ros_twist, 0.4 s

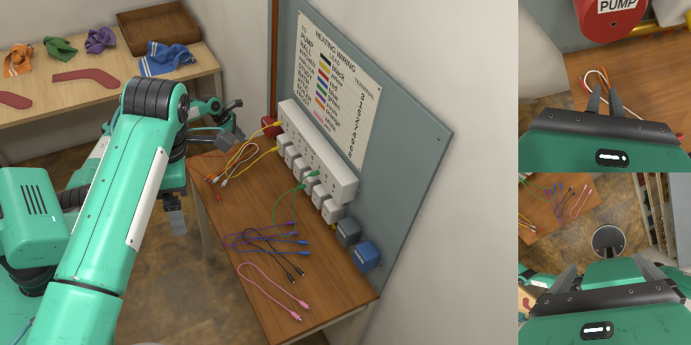R 348 6 1533, 0 0 -100, 0 -100 0, 110. L 543 808 903, 55 -8 -83, -15 -99 -1, 16. Base. Camera 417 -467 2110, 10 66 -74, 99 -16 -1

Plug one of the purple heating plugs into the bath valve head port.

right_twist: {linear: {x: -0.001, y: 0.000, z: 0.000}, angular: {x: 0.00, y: 0.00, z: 0.00}}
right_gripper: {position: 0.110}
left_twist: {linear: {x: 0.008, y: -0.021, z: -0.029}, angular: {x: -0.02, y: -0.08, z: 0.51}}
left_gripper: {position: 0.024}
cmd_vel: {linear: {x: 0.000, y: 0.000}, angular: {z: 0.000}}
